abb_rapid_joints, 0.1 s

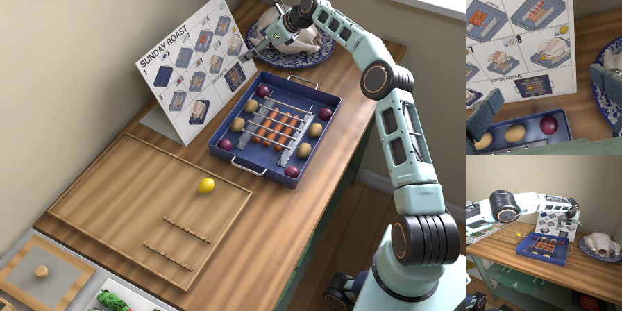R joints 58 67 36 38 0 49 -52, 690 -502 158, 69 0 -73, 1 -100 0, 138. Torso joints 352. Base. Camera 130 619 1148, 31 -55 -78, -87 -49 0
MoveAbsJ [58.0,66.6,35.7,38.0,0.1,49.4,-51.5], vmax, fine, tool0;
g_MoveTo 137.7;
Set_torso [351.6];
Set_base [0.0,0.0,0.0];

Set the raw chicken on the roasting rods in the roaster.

MoveAbsJ [57.9,66.7,35.7,37.7,0.1,49.7,-51.6], vmax, fine, tool0;
Set_base [0.0,-16.0,0.0];
